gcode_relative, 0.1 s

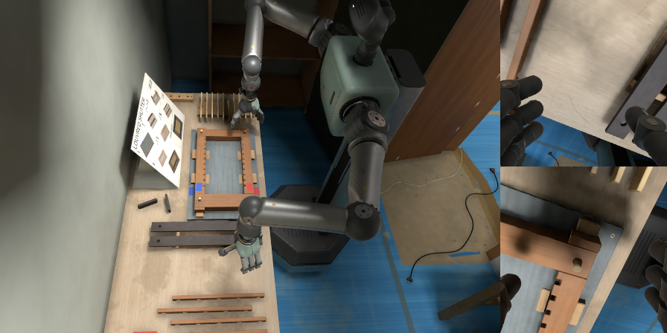R 404 -138 107, 0 -1 -100, -92 -40 1, 111, tips 0 -66 145, 23 64 147, 0 63 147, -23 64 147. L 454 505 135, 0 -1 -100, 36 -93 1, 72, tips 0 46 145, 23 -44 147, 0 -44 146, -23 -44 147. Base. Camera 565 969 1289, -11 -58 -81, -99 7 9

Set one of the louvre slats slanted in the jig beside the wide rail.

T1 G91 G1 X-1.7 Y-7.3 Z0.5 A-0.1 B0.7 C-0.9 S94.6
T1 M100 (thumb) 0.0 1.4 0.1
T1 M100 (index) 0.0 -3.5 -0.5
T1 M100 (middle) 0.0 -3.4 0.0
T1 M100 (ring) 0.0 -3.3 0.0
T2 G91 G1 X0.0 Y0.0 Z0.0 A0.0 B0.0 C0.0 S72.2
